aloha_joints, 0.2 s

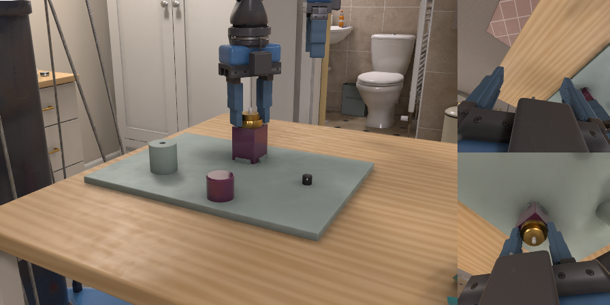R joints -38 22 61 0 -83 71, 463 78 889, 1 0 -100, -55 -83 0, 43. L joints 16 10 95 0 -105 10, 482 331 981, 0 0 -100, 44 -90 0, 94. Torso joints 845. Camera 828 -617 1089, -48 82 -32, 86 50 -1
[0.281, 0.181, 1.650, 0.003, -1.831, 0.174, 1.00, -0.657, 0.383, 1.072, -0.006, -1.449, 1.244, 0.46, 0.845]

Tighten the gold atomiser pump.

[0.281, 0.181, 1.650, 0.003, -1.831, 0.174, 1.00, -0.657, 0.384, 1.069, -0.007, -1.449, 1.401, 0.34, 0.845]
